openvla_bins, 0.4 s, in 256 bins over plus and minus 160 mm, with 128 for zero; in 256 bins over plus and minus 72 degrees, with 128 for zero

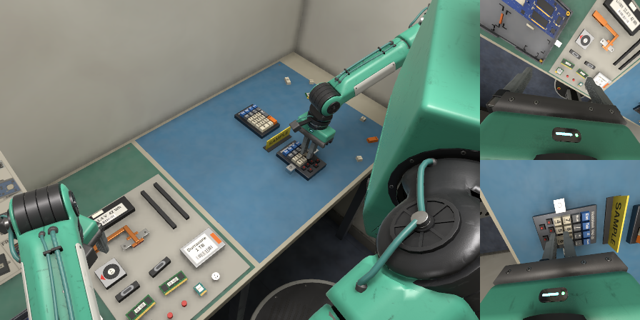R 211 -24 1205, -12 69 71, -68 -58 45, 14. L -289 210 703, -5 65 76, 39 -69 62, 110. Base. Camera 943, 6 -65 -76

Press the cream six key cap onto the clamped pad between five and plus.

128 133 133 128 127 128 0 128 128 128 128 128 128 255 128 128 128
